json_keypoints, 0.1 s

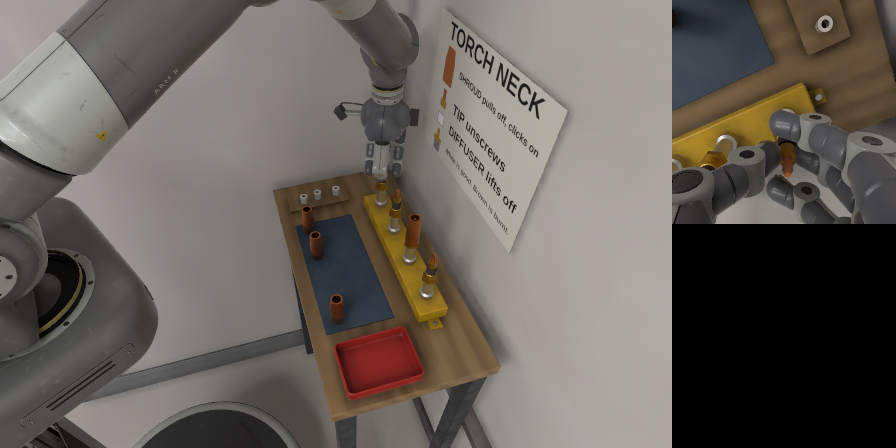R 707 24 1002, 0 0 -100, 84 55 0, 8, tips 0 -14 175, 30 -3 173, 0 18 179, -30 -4 172. Base. Camera 126 -442 1611, 47 50 -73, 71 -71 -3
{"arm": {"points": [707.4, 24.1, 1121.9, 695.4, 15.8, 1002.0, 719.2, 31.4, 1001.9], "thumb": [0.0, -14.2, 174.7], "index": [30.3, -3.0, 172.5], "middle": [0.0, 17.6, 179.0], "ring": [-30.3, -3.5, 172.4]}, "base": [0.0, 0.0, 0.000]}

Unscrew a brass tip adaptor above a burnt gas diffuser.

{"arm": {"points": [709.4, 24.4, 1121.8, 704.0, 15.4, 1001.9, 714.1, 32.7, 1001.8], "thumb": [0.0, 6.3, 164.6], "index": [30.3, -3.2, 172.5], "middle": [0.0, -4.2, 170.9], "ring": [-30.3, -3.0, 172.2]}, "base": [-0.1, 0.0, 0.000]}
